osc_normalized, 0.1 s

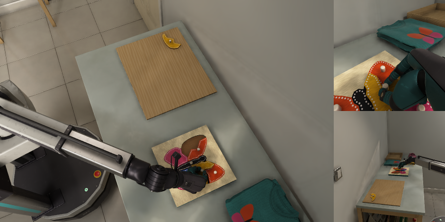R 635 -589 36, 58 29 -76, 41 -91 -4, 0, tips 18 35 121, 16 59 121, 7 34 78, -8 30 71, -17 31 64. Camera 423 -742 1037, 21 41 -89, 86 -52 -3

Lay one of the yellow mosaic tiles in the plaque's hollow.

[0.000, 0.000, 0.021, 0.000, 0.000, 0.000, 1.00, 0.000, 0.000, 0.000, 0.000, 0.000, 0.000, 0.000, 0.000, 0.000, 0.000, 0.000, 0.000, 0.000, 0.000, 0.000]
